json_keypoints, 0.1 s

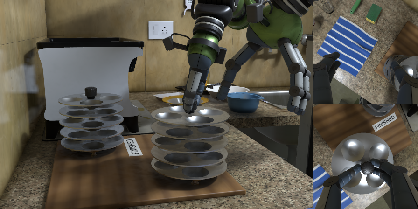R 487 190 1030, 11 -27 -96, -51 -84 18, 21, tips 0 -18 144, 12 19 145, -12 20 146. L 453 391 1078, 31 15 -94, 42 -91 -1, 120, tips 0 69 145, 12 -68 147, -12 -68 147. Camera 768 872 1188, -28 -93 -22, -96 29 0
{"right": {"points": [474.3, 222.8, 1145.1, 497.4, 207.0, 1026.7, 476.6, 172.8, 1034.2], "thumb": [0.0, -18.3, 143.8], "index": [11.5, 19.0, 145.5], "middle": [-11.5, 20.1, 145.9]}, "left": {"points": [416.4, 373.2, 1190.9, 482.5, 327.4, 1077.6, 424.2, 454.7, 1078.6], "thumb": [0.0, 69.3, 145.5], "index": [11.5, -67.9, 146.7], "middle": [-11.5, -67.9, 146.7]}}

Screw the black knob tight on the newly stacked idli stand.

{"right": {"points": [472.4, 223.1, 1141.8, 491.2, 200.8, 1024.6, 477.7, 179.2, 1029.5], "thumb": [0.0, -7.2, 140.3], "index": [11.5, 10.1, 143.1], "middle": [-11.5, 9.5, 142.5]}, "left": {"points": [416.3, 373.8, 1190.9, 482.5, 327.8, 1077.6, 424.1, 455.3, 1078.6], "thumb": [0.0, 69.0, 145.6], "index": [11.5, -68.3, 146.6], "middle": [-11.5, -68.3, 146.6]}}
